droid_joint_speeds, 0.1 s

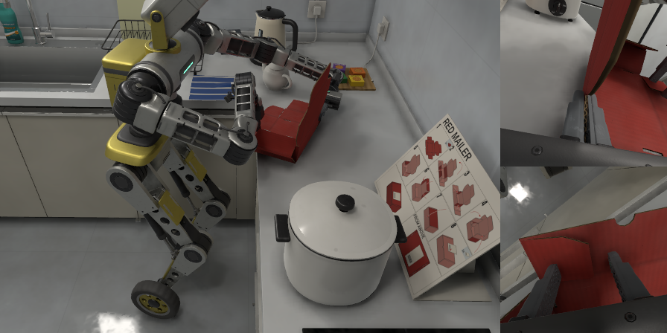R joints 66 -6 -88 102 -123 98 -68, 292 120 24, 17 6 -98, 11 99 8, 58. L joints 59 44 -70 42 -30 95 -106, 495 254 54, -11 -96 -26, -99 10 7, 3. Torso joints 358. Base. Camera 573 -1060 896, -18 74 -64, 97 26 2

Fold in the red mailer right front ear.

[-0.01, -0.11, 0.01, 0.04, 0.01, 0.15, 0.32, 0.11, 0.00, 0.00, 0.00, -0.01, 0.00, 0.00, 0.00, 1.00, 0.000, 0.000, 0.000, 0.00]
